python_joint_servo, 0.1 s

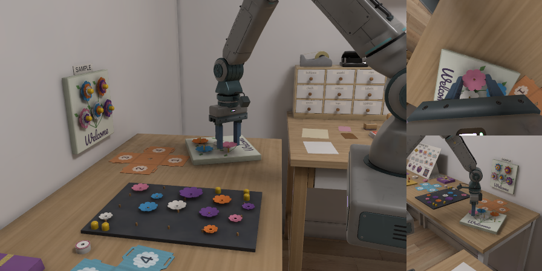R joints 4 36 -17 111 18 35 3, 513 -146 851, 1 0 -100, 59 81 0, 52. Torso joints 501. Base. Camera 199 814 1175, 37 -89 -28, -93 -38 -2
arm.servo_j([0.074, 0.625, -0.302, 1.941, 0.308, 0.614, 0.058])
arm.gripper.move(0.052)
torso.move(0.501)
base.move(0.000, 0.000, 0.000)

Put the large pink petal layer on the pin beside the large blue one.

arm.servo_j([0.081, 0.642, -0.293, 1.943, 0.315, 0.595, 0.052])
